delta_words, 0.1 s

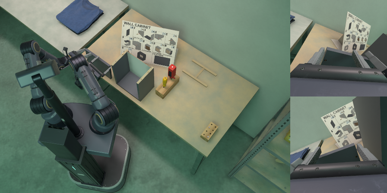R -367 1756 1157, 61 12 78, 72 32 -61, 105. L -494 1758 1257, 80 19 57, 60 -36 -72, 81. Base. Camera 1924, -4 89 45, 100 4 0

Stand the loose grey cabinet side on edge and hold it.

R left 16 down 1 near 8 tipaway 5 ccw 1 tipright 2 close 2 L left 3 down 3 near 17 tipaway 3 cw 2 tipright 4 close 1 B500500500
